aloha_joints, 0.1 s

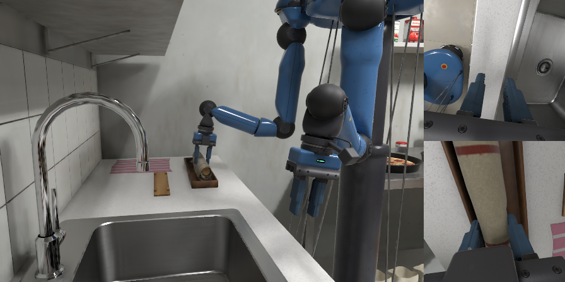R joints 15 -3 113 1 -103 -101, 428 -301 59, 12 -1 -99, 99 -5 12, 40. L joints 44 -4 126 7 -113 -132, 336 427 122, 18 2 -98, 98 -3 18, 30. Torso joints 818. Base. Camera 646 1001 370, -20 -97 -17, -98 20 0
[0.765, -0.078, 2.197, 0.119, -1.973, -2.308, 0.32, 0.255, -0.050, 1.967, 0.024, -1.794, -1.764, 0.42, 0.818, 0.000, 0.000, 0.000]

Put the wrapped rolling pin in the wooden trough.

[0.768, -0.079, 2.198, 0.120, -1.973, -2.310, 0.32, 0.255, -0.066, 1.933, 0.036, -1.675, -1.764, 0.27, 0.818, 0.000, 0.000, 0.000]
